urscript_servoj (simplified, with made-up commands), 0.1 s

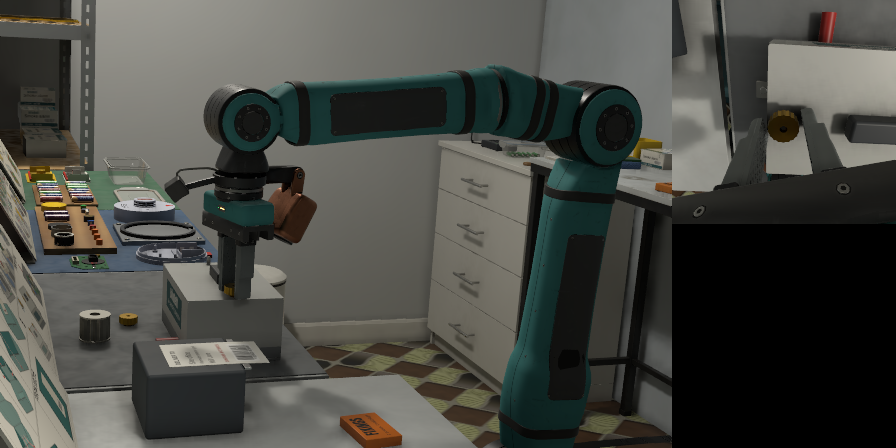R joints -11 -11 106 0 85 168, 539 91 103, 0 0 -100, 39 -92 0, 33. Base. Camera 708 1407 465, -22 -95 -20, -98 21 6
servoj([-0.1900, -0.1865, 1.8443, -0.0050, 1.4818, 2.9367])
rq_move(179)
set_base([0.000, 0.000, 0.0000])

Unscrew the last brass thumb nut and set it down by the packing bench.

servoj([-0.1876, -0.1859, 1.8429, -0.0005, 1.4839, 2.8276])
set_base([0.000, 0.000, 0.0001])
